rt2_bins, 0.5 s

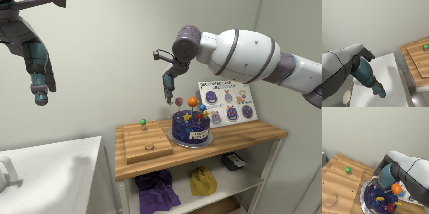R 699 -405 236, 6 0 -100, 90 -42 5, 0, tips 21 46 153, 25 69 154, 8 55 81. L 694 14 323, 0 0 -100, -100 0 0, 119, tips 21 14 152, 30 -130 154, 6 -130 154. Camera 251 -53 402, 77 -53 -35, -57 -82 0

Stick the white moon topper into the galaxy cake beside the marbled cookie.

0 127 93 127 130 128 130 255 128 128 128 128 128 128 128 128 128 128 128 128 128 128 128 0 128 128 128 128 128 128 128 128 128
